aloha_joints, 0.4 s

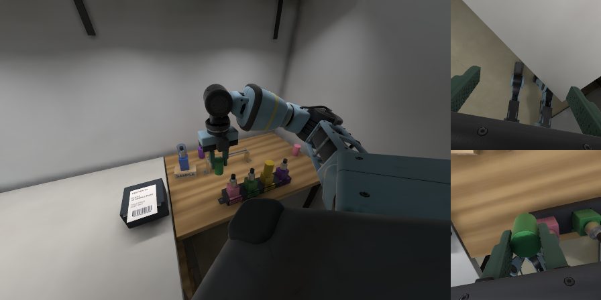R joints 107 77 -60 121 95 -105 78, 412 -390 139, 1 0 -100, -57 -82 -1, 32. L joints 151 34 -90 105 118 -99 73, 442 134 272, 0 0 -100, 0 -100 0, 110. Torso joints 342. Head -57 34. Camera 184 -74 460, 45 -69 -57, -84 -54 0
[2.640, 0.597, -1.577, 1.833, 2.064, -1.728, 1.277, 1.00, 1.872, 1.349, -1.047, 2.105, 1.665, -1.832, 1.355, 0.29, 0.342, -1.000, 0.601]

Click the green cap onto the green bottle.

[2.640, 0.597, -1.577, 1.833, 2.063, -1.728, 1.276, 1.00, 1.875, 1.648, -0.976, 2.215, 1.798, -1.832, 1.204, 0.20, 0.342, -0.999, 0.601]
